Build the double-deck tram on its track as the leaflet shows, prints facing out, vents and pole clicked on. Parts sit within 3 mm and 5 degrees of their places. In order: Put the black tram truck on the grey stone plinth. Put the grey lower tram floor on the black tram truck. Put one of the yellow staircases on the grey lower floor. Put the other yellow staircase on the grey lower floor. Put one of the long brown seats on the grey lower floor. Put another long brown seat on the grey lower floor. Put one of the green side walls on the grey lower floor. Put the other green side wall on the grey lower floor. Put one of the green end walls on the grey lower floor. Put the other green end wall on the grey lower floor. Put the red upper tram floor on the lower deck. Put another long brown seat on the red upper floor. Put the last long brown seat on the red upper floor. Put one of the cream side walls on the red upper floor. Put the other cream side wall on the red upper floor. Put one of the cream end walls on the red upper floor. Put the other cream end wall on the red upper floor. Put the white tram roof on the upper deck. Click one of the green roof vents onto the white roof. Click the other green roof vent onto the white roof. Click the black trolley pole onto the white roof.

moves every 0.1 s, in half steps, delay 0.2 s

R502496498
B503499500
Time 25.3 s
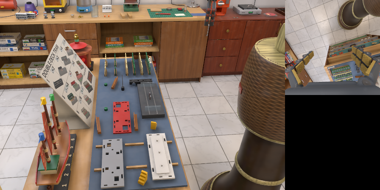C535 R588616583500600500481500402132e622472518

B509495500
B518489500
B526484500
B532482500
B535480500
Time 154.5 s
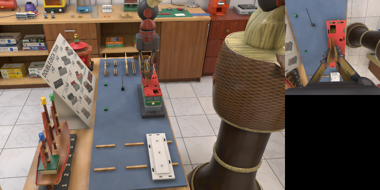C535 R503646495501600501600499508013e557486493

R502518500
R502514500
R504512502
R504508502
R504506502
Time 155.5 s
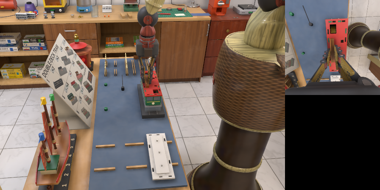C535 R503653495501600501600499508013e553491493

hold
hold
R504498502500500500511
hold
hold
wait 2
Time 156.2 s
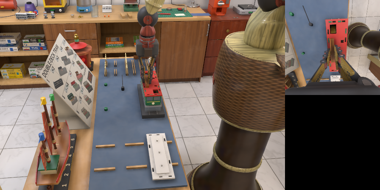C535 R503653495501600501600499508014e553491493

R502496500
hold
R502484502
R502470502
R502464502
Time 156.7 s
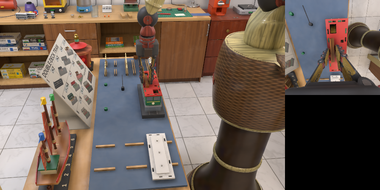C535 R503653495501600501600499508024e553491493

R504468502498500500506
R502476510498504500500
R501488524500508500500
R502496552500518500500
R501498584500532500500
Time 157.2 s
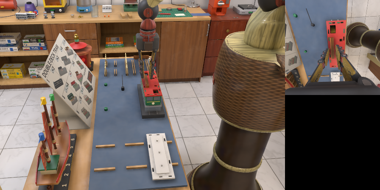C535 R503646496500600500600500507024e557486494

R502498612500544500500
R503498630500550500500
R504496638502552500500
R504496638502554500500
R504498638502554500500
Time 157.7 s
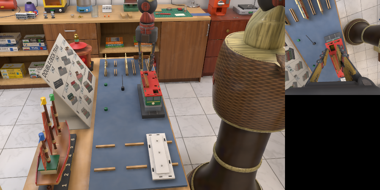C535 R503646518500600499597499476030e557487507

R504496638502554500500
R504496638504554500500
R504496638504554500500
R504506638502554500500
R502522638502554500500
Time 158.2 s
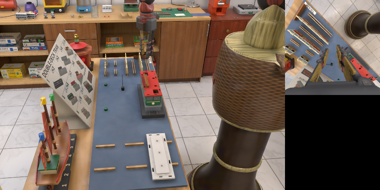C535 R504646555500600499574499433030e559491526

R501546636502554500500
R501568636504554500500
R503582626504550500500
R504582610504544500500
R503564578504532500500
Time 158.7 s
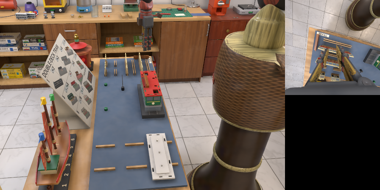C535 R505655591501600498534498406030e557506548

R502540546504520502500
R501516520504510502500
hold
hold
hold
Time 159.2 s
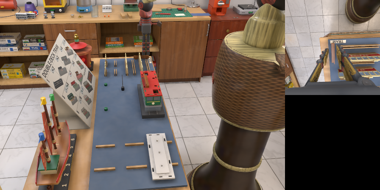C535 R506670611501600499508499400030e555522560

hold
hold
hold
R500496496
hold
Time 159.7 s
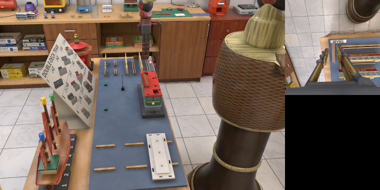C535 R505670611501600500508500400030e555523560

hold
hold
R502502496500502500500
R504508496
R504522496500502500500
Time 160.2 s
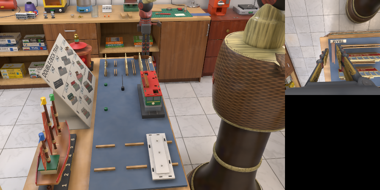C535 R505670610501600500508500400030e555523560

R502528498
R502524496
R502512498500500502470
R502504498
hold
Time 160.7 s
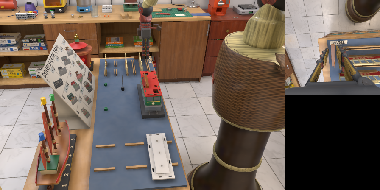C535 R505677610501600500507499400030e553527561

hold
hold
hold
hold
hold
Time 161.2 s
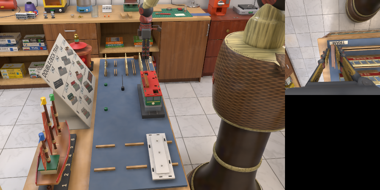C535 R505678610500600500507500400023e554528562

hold
hold
hold
hold
hold
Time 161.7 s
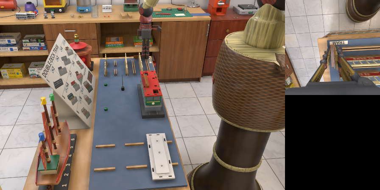C535 R505678610500600500507500400013e553528562

R502478496
R502456496
R502426498
R504408496
R504394488500494498500
